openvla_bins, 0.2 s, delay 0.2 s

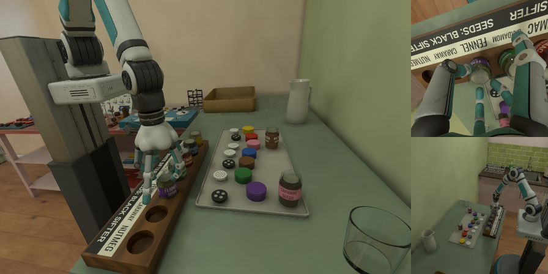R -112 100 510, 9 91 40, 99 -14 9, 44, tips 0 -29 146, 90 -29 145, 18 25 146, -17 25 146, -100 -33 140. Base. Camera 390, -9 -91 -40

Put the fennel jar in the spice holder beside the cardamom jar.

129 120 124 127 129 127 85 128 123 128 131 127 126 130 131 128 125 131 128 126 127 127 128 128 128
